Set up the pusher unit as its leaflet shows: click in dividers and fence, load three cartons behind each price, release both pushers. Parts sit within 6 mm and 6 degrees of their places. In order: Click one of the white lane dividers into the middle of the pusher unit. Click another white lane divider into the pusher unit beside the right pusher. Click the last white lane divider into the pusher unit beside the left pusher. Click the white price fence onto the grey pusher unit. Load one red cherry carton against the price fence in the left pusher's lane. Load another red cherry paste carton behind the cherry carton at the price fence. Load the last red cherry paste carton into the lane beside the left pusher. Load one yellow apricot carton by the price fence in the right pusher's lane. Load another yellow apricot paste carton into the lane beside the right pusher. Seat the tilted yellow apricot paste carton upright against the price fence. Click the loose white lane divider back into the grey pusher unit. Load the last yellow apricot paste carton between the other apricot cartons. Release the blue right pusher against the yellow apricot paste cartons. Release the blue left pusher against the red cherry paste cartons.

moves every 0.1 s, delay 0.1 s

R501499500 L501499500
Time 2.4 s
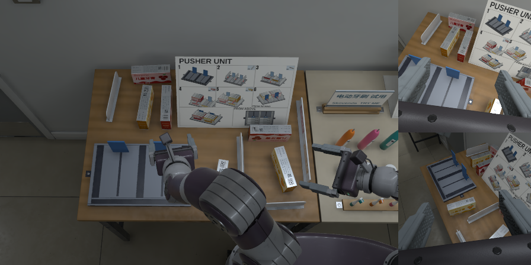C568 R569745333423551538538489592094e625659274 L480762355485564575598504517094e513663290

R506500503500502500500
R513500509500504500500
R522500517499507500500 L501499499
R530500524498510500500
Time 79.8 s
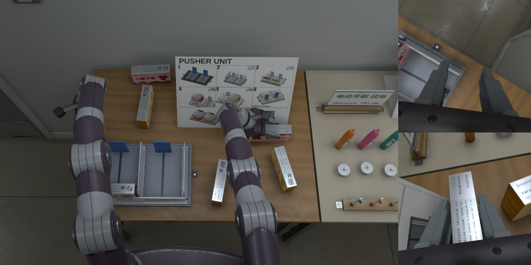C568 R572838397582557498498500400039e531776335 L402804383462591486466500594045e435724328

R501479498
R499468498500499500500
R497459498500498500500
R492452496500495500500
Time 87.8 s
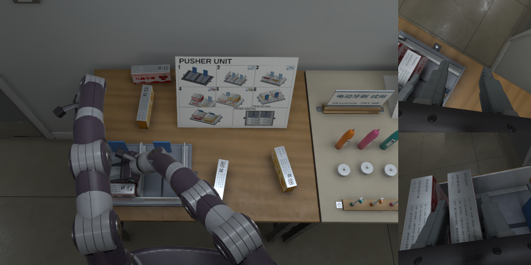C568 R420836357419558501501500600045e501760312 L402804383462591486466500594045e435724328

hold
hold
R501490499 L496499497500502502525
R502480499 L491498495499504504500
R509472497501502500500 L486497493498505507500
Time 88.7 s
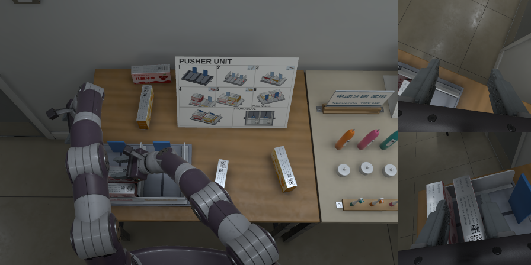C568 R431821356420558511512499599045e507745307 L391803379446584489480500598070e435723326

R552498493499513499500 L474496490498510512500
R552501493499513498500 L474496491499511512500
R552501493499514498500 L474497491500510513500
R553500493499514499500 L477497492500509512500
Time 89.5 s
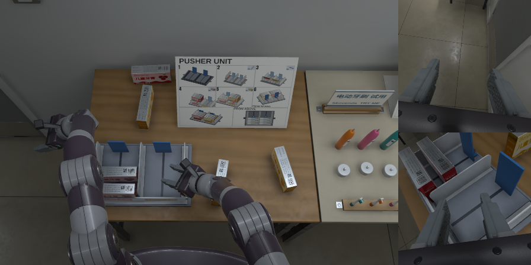C568 R476820350431561540550500587045e528728291 L371803373422563504506501600070e431723318

R522500497500506499500
R512500498
hold
hold
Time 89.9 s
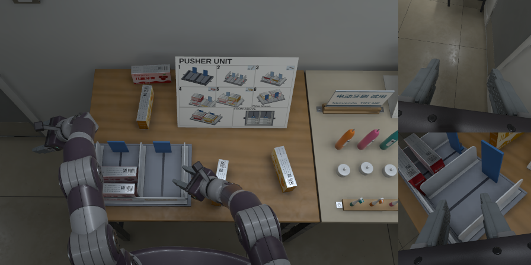C568 R483820349435561544556500583045e531726289 L370803373421562506507500600070e431724318

hold
B501500499
B507502494
B518504484
L500500502 B531506474
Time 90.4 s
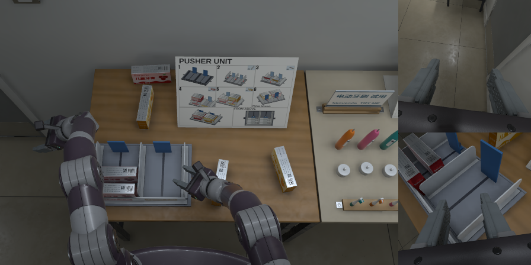C568 R484820350435562545557499582045e531726290 L371803374421562507508500600070e431724319

B543507464
B551508457
B556509453
B558510451
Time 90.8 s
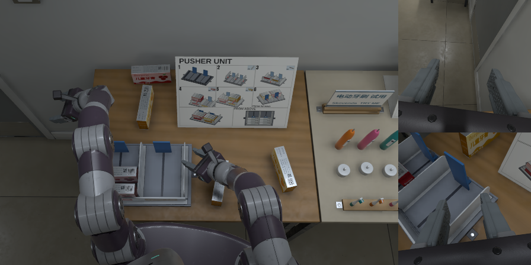C568 R493820369441562552565499576045e534726304 L383803405423562515519500598070e438724343

B556510452
B551508456
B543507463
B533506472
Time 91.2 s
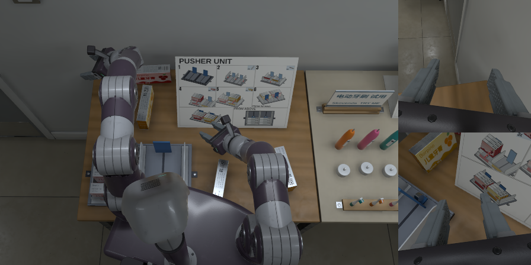C568 R509820393449562559575500566045e540725322 L406803444426562525533500595070e451724375

B520504483
B508501493
hold
hold
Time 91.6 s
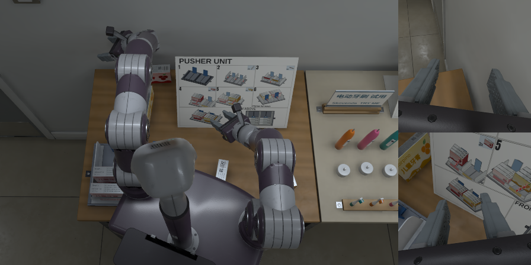C568 R517820401452562562579500561045e543725328 L417803459427562530538500592070e457723387

hold
hold
hold
hold
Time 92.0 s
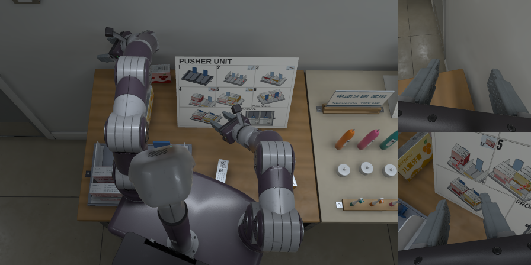C568 R517820401452562562579500561045e543726329 L417803458427562530538500592070e457724387

hold
hold
hold
L505498499499498498500
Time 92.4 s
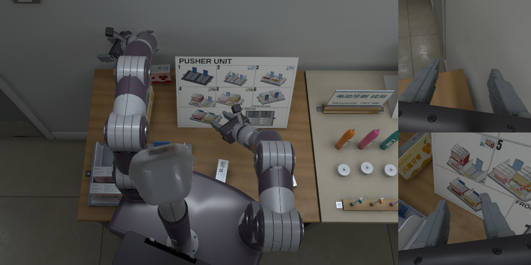C568 R517820401452562563579499561045e543725329 L416803458427562530538500592070e457724387

L511496498499496496500
L516497496498494494500
L520498496497493492500
L524500496497491490500
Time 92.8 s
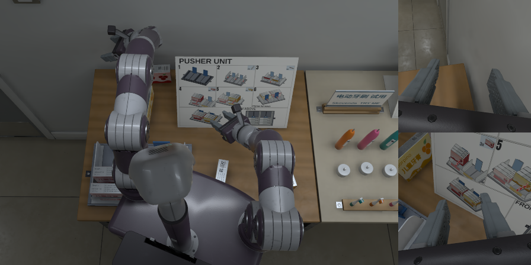C568 R517820401452562562579500561045e543726329 L421802458429566525533500594070e459723388

L527502496497490488500
L528502496497490487500
L529501496498490488500
L529501496499489488500
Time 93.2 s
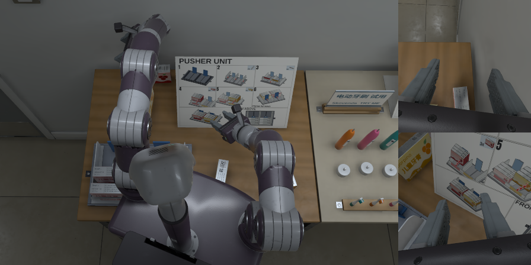C568 R517820401452562562579500561045e543726329 L432803456439578512519500598070e461722391

L528501497499490488500
L526500497499491488500
L522500497499492490500
L516501497500494493500
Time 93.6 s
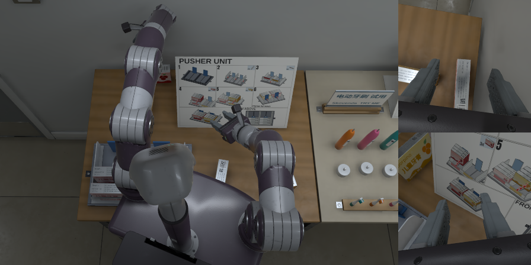C568 R517820401452562562579500561045e543726329 L445803455452588502504500600070e464722393

L511500498500496495500
L506499498500497497500
hold
L500499499
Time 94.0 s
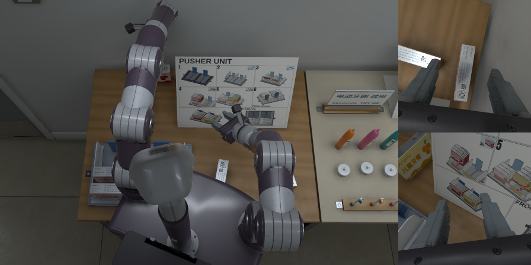C568 R517820401452562562579500561045e543726329 L450804455459591499497500600070e464722394

hold
L500501499500500500496
L502514500
L504529502500500500496
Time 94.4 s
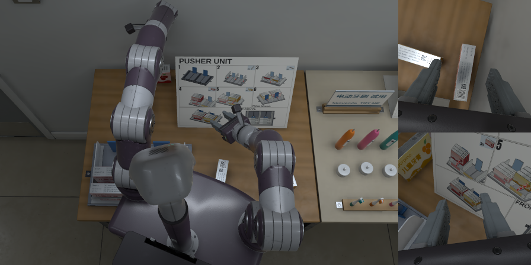C568 R517820401452562562579500561045e543726329 L450805455459591499496500600066e464722394

L505540504
L505546505501500500496
L505548505
L504547504
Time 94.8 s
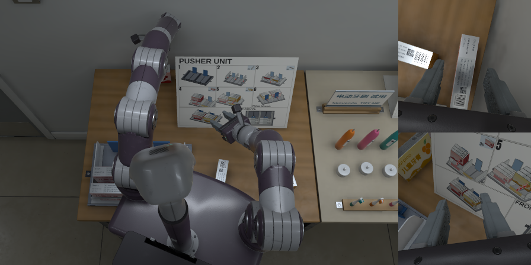C568 R517820401452562562579500561045e543726329 L452824457459591498496501600058e466733399

L500541502
L496533501
L495522500
L496513499501500499497
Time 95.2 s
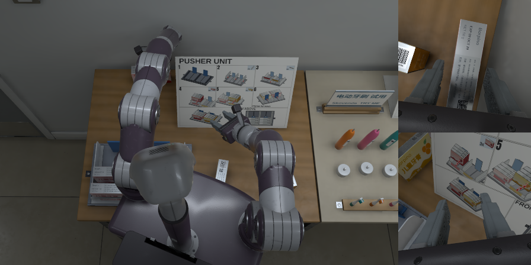C568 R517820401452562562579500561045e543725329 L451841458459591498496501600058e466747404

L498506499
hold
hold
hold
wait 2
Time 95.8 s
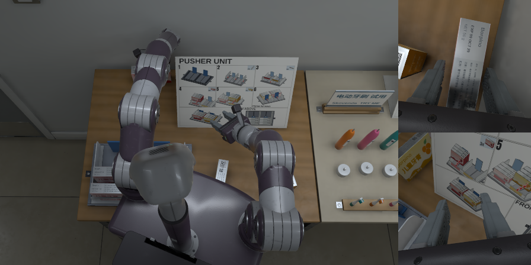C568 R517820401452562562579500561045e543726329 L450844458460592498496500600055e466749405

R500499499500500500517 L500498499500500500496
hold
L501499499500500500496
hold
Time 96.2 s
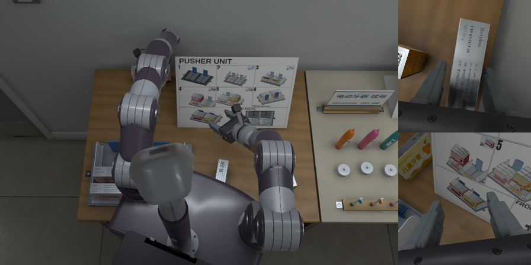C568 R517820401452562562579500561062e543725329 L450844459460592498496500600047e466749405

L500499499500500501496
hold
L500499498500500500496
hold
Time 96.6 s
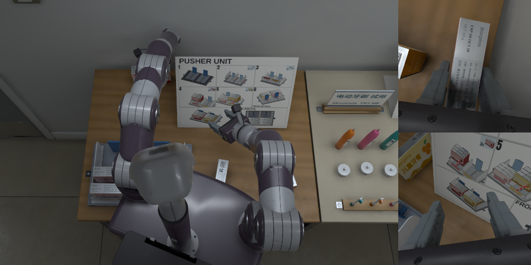C568 R517820401452562562579500561062e543725329 L450844459459591498496500600040e466750405

L500499499500500500496
hold
R502495498 L500494499500500500496
R504487497500501500500 L500485499500500500505
R513482495500503500500 L501474498
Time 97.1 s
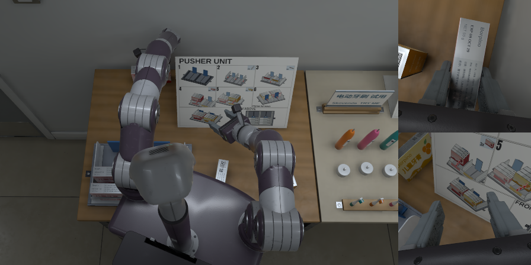C568 R517819401452562562579500561062e544725328 L450843459459591498496500600040e466749405

R526483490500506500500 L501463497
R538487486500509500500 L501455495
R546492484499511499500 L501450491500500500500
R549496483499512499500e520482508 L502450484500501500500e499480491
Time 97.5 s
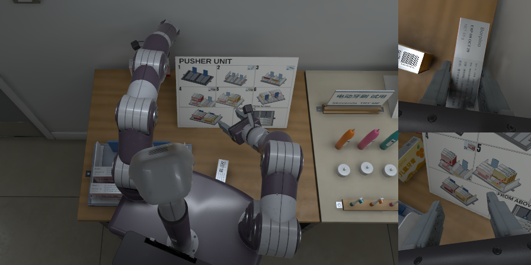C568 R528813397458562566584500554062e547717325 L450828458459591499496500600039e465737401

R550499482499513500500 L503453475499502500500
R551500482499513500500 L505459466500503500500
R551500481499513499500 L506467458499503500500
R551499482500513499500 L506476453499503500500
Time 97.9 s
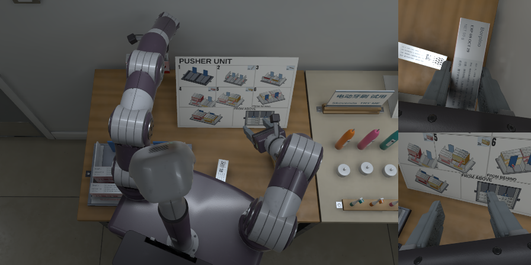C568 R550812389471563572593501537062e556711325 L452809448460591501499499600039e465722388

R551500482499513499500 L506485450499503500500
R552501482499513499500 L507492448499504500500
R551500482499513499500 L508497447498504500500
R551500482499513500500 L510499448498505500500
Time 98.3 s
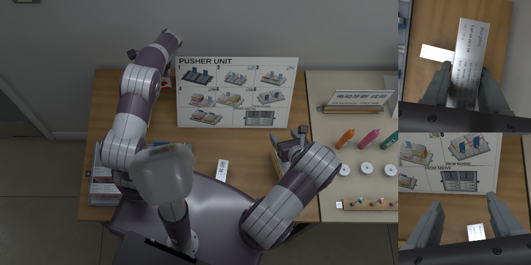C568 R573812381485564576598500519062e564711320 L454801427460591504506498600039e464709369

R551500482499513500500 L514499449499506500500
R549500483499512499500 L522500462499508500500
R543500484499511499500 L531500487498511500500
R535500488499510499500 L534500510498512500500
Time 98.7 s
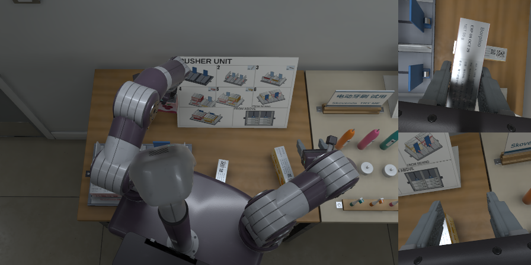C568 R595812373499565576600501501062e573711315 L461801406460591508516498599039e464703355

R526500492499507500500 L530500525499510499500
R516500495499504500500 L522500528500507499500
R506500497 L515500522501505499500
R501499498500501499500 L509500513501503499500
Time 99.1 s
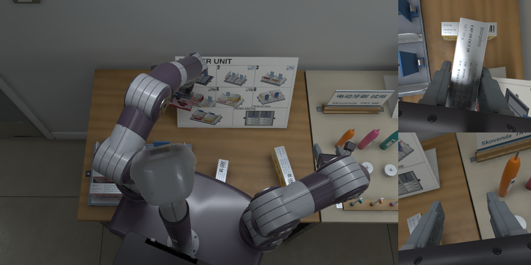C568 R607812369506566575600501491062e577712313 L474801414461591511530501595039e470705361

L504499505
hold
hold
R499499500
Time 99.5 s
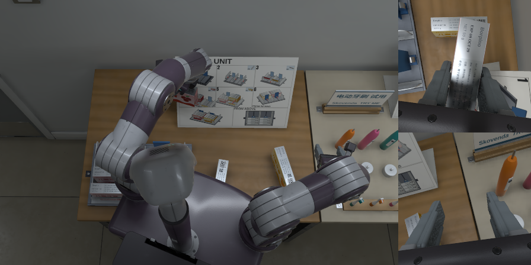C568 R607812368507565575599500490062e577712313 L476801418462591513532500595039e472706363

hold
hold
R498499500 L498499500
R498499501
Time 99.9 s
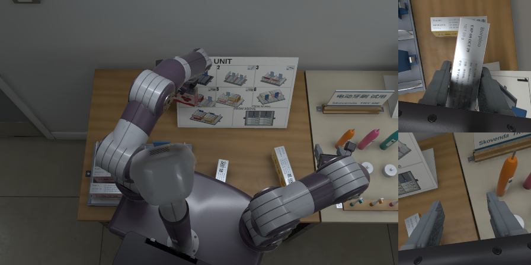C568 R607812368507566575599500490062e577712313 L476801418462591513532500595039e472706363

hold
L499499499
hold
hold
B494499505
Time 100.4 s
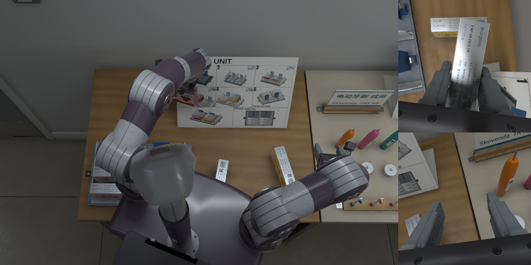C568 R607812369507566575599500490062e576712313 L476801418462591513532500595039e472706363

B482496516
B469492527
B458489536
B450487544
